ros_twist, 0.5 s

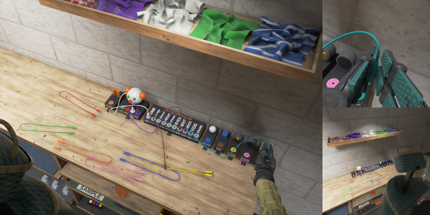R 824 -759 1015, 96 -2 -29, -1 -100 6, 11. Camera -117 -545 2249, 63 22 -75, 33 -95 0

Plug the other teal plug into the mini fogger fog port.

twist: {linear: {x: 0.040, y: -0.003, z: -0.089}, angular: {x: 0.07, y: -0.54, z: -0.18}}
gripper: {position: 0.000}
